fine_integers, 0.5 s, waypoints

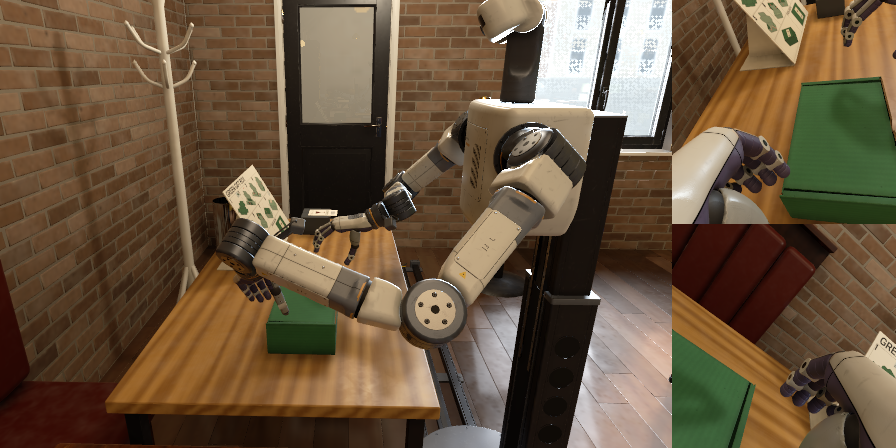R 453 -108 946, 40 -2 -91, 91 -3 40, 75, tips 15 2 124, 21 92 125, 4 91 125, -13 92 121, -27 91 109. L 558 185 966, -33 -17 -93, -46 89 0, 63, tips 15 -9 124, 21 -86 125, 4 -87 125, -12 -88 121, -28 -89 109. Base. Camera 418 993 1413, 2 -94 -33, -100 -2 0
45268,-10819,94607,20236,19491,4075,7473,1515,188,12440,2055,9177,12499,399,9146,12530,-1273,9191,12138,-2675,9068,10859,55786,18453,96555,6526,-26879,1296,6300,1522,-866,12435,2091,-8591,12530,412,-8741,12525,-1241,-8754,12148,-2752,-8900,10926,0,0,0

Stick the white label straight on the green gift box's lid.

43817,-24459,96937,18854,17907,5984,7412,1520,179,12438,2061,9199,12500,393,9165,12531,-1270,9209,12138,-2736,9323,10779,55377,17936,97409,2503,-29949,-881,5248,1525,-1548,12438,2087,-8047,12530,416,-8276,12529,-1237,-8102,12149,-2734,-8311,10931,1,9,-1
